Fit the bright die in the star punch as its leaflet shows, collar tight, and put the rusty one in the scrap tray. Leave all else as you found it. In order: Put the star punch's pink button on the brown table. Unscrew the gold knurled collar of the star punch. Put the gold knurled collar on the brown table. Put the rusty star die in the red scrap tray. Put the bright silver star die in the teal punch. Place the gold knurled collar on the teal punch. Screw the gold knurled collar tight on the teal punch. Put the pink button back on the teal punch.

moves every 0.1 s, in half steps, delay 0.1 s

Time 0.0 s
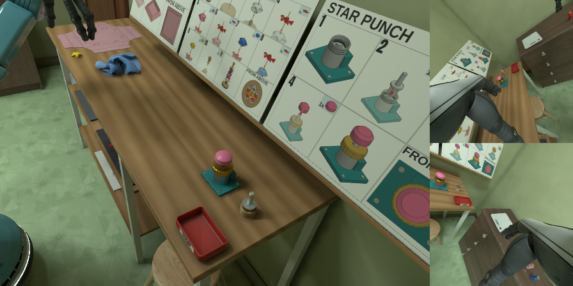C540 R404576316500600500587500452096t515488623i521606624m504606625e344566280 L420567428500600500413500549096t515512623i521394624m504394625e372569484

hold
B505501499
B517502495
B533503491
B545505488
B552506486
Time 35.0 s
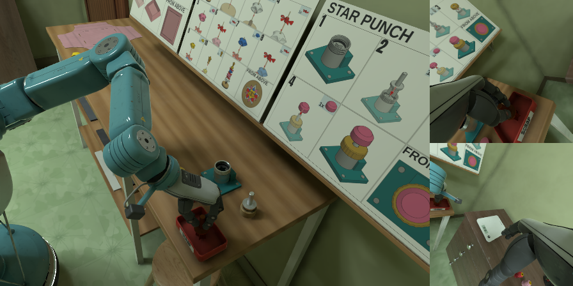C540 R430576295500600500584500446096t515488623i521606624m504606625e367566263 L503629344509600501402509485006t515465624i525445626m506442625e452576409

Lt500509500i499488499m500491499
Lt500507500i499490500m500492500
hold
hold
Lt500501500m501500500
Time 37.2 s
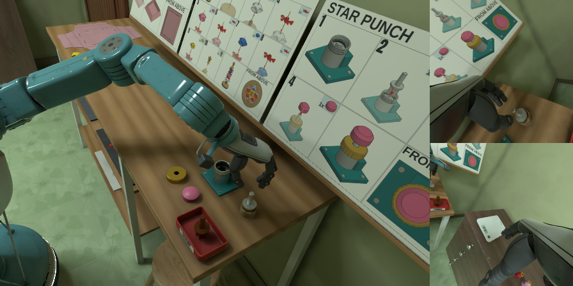C540 R430576295500600500584500446096t515488623i521606624m504606625e367566263 L530619363509600501402509485030t515475624i524431626m507431625e453578414

L501500501
hold
hold
hold
L503512494t500499500i500501500m500501500
L504524490t500496499i500503499m500502499
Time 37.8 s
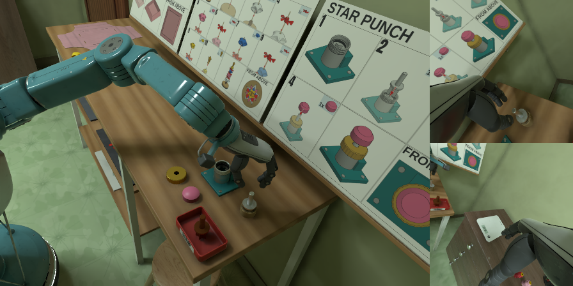C540 R430576295500600500584500446096t515488623i521606624m504606625e367566263 L530619363509600501402509485030t515475624i524431626m507431625e453578415

L503538492t500498500i500503500m500502500e511520494
L501542496t500499500i500501500m500501500
L501542499t500497500i500502500m500502500
L500532500t500500501
L500518500t500499500m500501500
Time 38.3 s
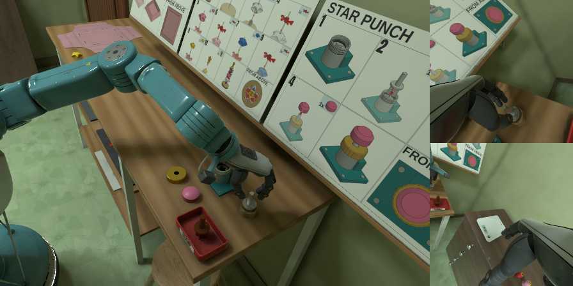C540 R430576295500600500584500446096t515488623i521606624m504606625e368566263 L531628362509600501402509485025t515473624i524433625m507433625e454582414

Lt500496499i500503499m500502499
Lt500498500i500501500m499500500
L500500500t500495499i500502500m500502500
Lt500498501i500503501m500503501
Lt500497501m500504501
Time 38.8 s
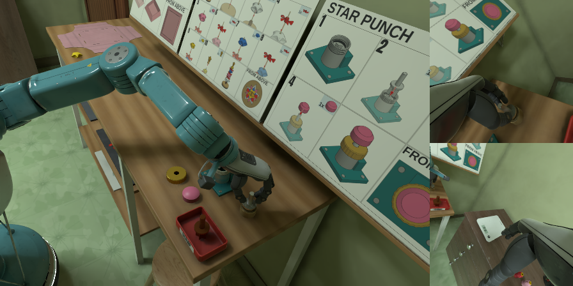C540 R430576295500600500584500446096t515488623i521606624m504606625e367566263 L531630362509600501402509485018t515469624i524436625m506435625e455583414

Lt500498501i500505500m500504500
Lt500496500i500506500m500505500
Lt500495500i500506500m500505500
Lt500495500i500506500m500505500
Lt500495500i500506500m500505500
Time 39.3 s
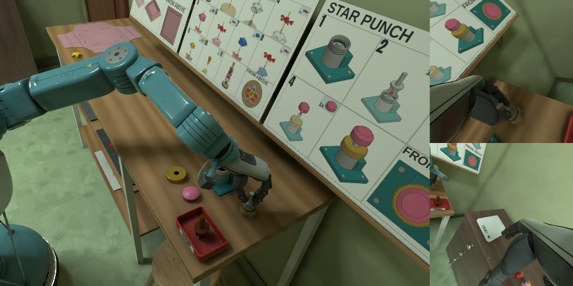C540 R430576295500600500584500446096t515488623i521606624m504606625e367566263 L531630362509600501402509485007t515464625i524443626m506442625e455583414

Lt500499499i500502499m500501499
Lt500495498i499503499m500502499
Lt501491497i498504498m500503498
Lt501490497m500504498
Li499505498
